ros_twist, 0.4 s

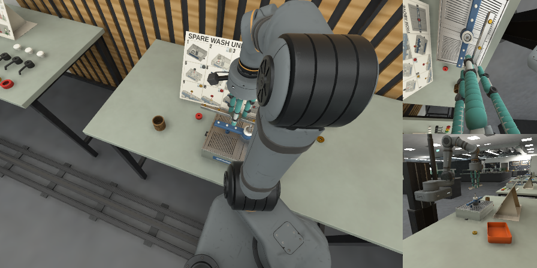R 390 214 1050, 0 1 -100, -51 -86 -1, 38. Base. Camera 2 192 1579, 46 17 -87, 35 -94 0

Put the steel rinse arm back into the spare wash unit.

twist: {linear: {x: 0.047, y: -0.128, z: -0.053}, angular: {x: 0.00, y: -0.01, z: 0.03}}
gripper: {position: 0.000}
cmd_vel: {linear: {x: 0.000, y: 0.000}, angular: {z: 0.000}}
